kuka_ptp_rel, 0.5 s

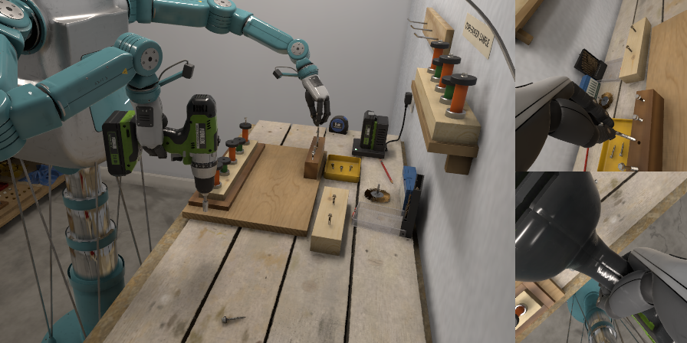R joints 54 57 -50 128 84 -99 148, 346 -183 256, -8 73 -68, 7 -67 -74, 0, tips 14 59 109, 21 44 88, 5 37 78. L joints 87 41 -108 53 130 -36 -56, 628 320 172, 12 4 -99, -70 71 -5, 0, tips 16 -39 125, 22 -52 126, 4 -49 126. Torso joints 447. Base. Camera 748 -1034 648, -20 88 -44, 97 24 3

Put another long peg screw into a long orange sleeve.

R: PTP_REL {A1 0.10, A2 0.01, A3 0.09, A4 -0.04, A5 0.15, A6 -0.09, A7 -0.03}
L: PTP_REL {A1 6.55, A2 11.55, A3 -1.64, A4 26.35, A5 -3.62, A6 -3.21, A7 -4.36}
SET_torso({t1 -0.9})
